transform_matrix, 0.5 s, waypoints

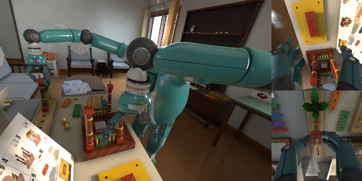R 567 -424 247, 0 0 -100, -94 34 0, 26, tips 0 -24 145, 12 20 147, -12 20 146. L 462 260 273, 1 0 -100, 86 -51 1, 126, tips 0 74 145, 12 -73 147, -12 -73 147. Base. Camera 673 456 539, -67 -63 -38, -72 69 12
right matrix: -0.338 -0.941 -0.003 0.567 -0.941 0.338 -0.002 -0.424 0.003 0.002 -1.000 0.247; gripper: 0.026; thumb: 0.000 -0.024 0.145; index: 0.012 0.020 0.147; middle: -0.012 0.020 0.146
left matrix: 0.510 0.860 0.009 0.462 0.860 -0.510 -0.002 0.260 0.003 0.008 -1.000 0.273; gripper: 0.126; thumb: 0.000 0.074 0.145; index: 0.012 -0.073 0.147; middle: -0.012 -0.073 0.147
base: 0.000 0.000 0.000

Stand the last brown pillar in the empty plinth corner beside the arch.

right matrix: -0.005 -1.000 0.000 0.538 -1.000 0.005 -0.001 -0.381 0.001 0.000 -1.000 0.310; gripper: 0.011; thumb: 0.000 0.000 0.136; index: 0.012 0.003 0.140; middle: -0.012 0.002 0.139
left matrix: 0.510 0.860 0.009 0.461 0.860 -0.510 -0.002 0.261 0.003 0.009 -1.000 0.273; thumb: 0.000 0.073 0.146
